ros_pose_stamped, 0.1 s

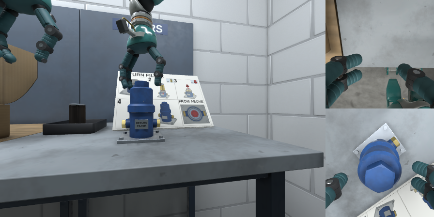R 528 5 158, 0 1 -100, 55 84 1, 84, tips 0 -51 145, 12 50 147, -12 50 147. L 447 228 191, -1 0 -100, 1 -100 0, 46, tips 0 32 145, 12 -31 146, -12 -31 146. Base. Head -7 0. Camera 180 -11 85, 99 -13 0, -13 -99 0
right_pose: {position: {x: 0.5282, y: 0.0046, z: 0.1579}, orientation: {x: 0.287, y: 0.958, z: 0.003, w: 0.000}}
right_gripper: {position: 0.0842}
right_thumb: {thumb_x: 0.0000, thumb_y: -0.0515, thumb_z: 0.1452}
right_index: {index_x: 0.0115, index_y: 0.0497, index_z: 0.1466}
right_middle: {middle_x: -0.0115, middle_y: 0.0499, middle_z: 0.1466}
left_pose: {position: {x: 0.4474, y: 0.2277, z: 0.1906}, orientation: {x: -1.000, y: -0.005, z: 0.005, w: 0.001}}
left_gripper: {position: 0.0459}
left_thumb: {thumb_x: 0.0000, thumb_y: 0.0322, thumb_z: 0.1454}
left_index: {index_x: 0.0115, index_y: -0.0306, index_z: 0.1464}
left_middle: {middle_x: -0.0115, middle_y: -0.0310, middle_z: 0.1461}
base: {forward: 0.0000, left: 0.0000, turn_left: 0.000}
head: {pan: -0.126, tilt: 0.001}

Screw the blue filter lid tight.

right_pose: {position: {x: 0.5218, y: -0.0134, z: 0.1895}, orientation: {x: 0.234, y: 0.972, z: 0.003, w: 0.000}}
right_gripper: {position: 0.0844}
right_thumb: {thumb_x: 0.0000, thumb_y: -0.0522, thumb_z: 0.1451}
right_index: {index_x: 0.0115, index_y: 0.0496, index_z: 0.1464}
right_middle: {middle_x: -0.0115, middle_y: 0.0507, middle_z: 0.1464}
left_gripper: {position: 0.0460}
left_thumb: {thumb_x: 0.0000, thumb_y: 0.0323, thumb_z: 0.1453}
left_index: {index_x: 0.0115, index_y: -0.0306, index_z: 0.1463}
left_middle: {middle_x: -0.0115, middle_y: -0.0318, middle_z: 0.1459}
base: {forward: -0.0001, left: 0.0000, turn_left: 0.000}
head: {pan: -0.126, tilt: -0.001}
